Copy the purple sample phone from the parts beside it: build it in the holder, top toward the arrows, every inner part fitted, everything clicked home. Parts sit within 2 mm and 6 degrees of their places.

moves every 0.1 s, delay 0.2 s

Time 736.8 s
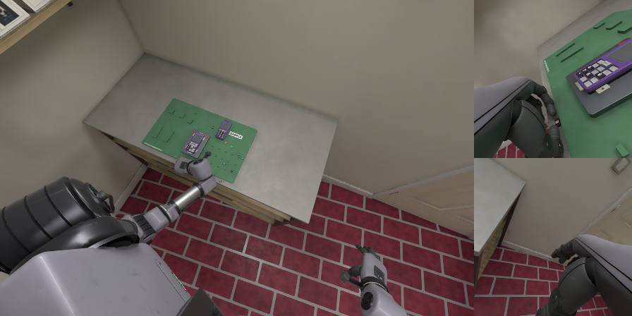C568 R605690228500600500571500571096t515488623i526605624m505606625r484606622l460602603e552637138 L439722331491599511592512464006t516469608i522439609m505456574r489460566l473462560e424651251 E545568

Lt500499500i500501500
Lt500496500i500505500
hold
Lt500496500i500505500
Lt500497500i500505500
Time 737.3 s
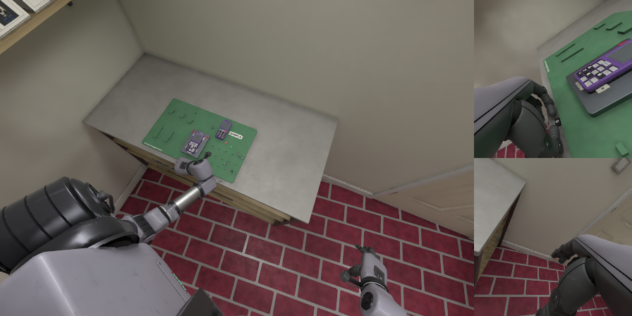C568 R605690228500600500571500571096t515488623i526605624m505606625r484606622l460602603e552637138 L439722330492599511592512464003t516467609i522441609m505456574r489460566l473462560e424651251 E545568

Lt500501500i500501500
L500501500t501498498i500503498m500500499r500500499l500500499
Lt501497497i500503497m500500497r500500497l500500497
L500500500t501495498i500505498
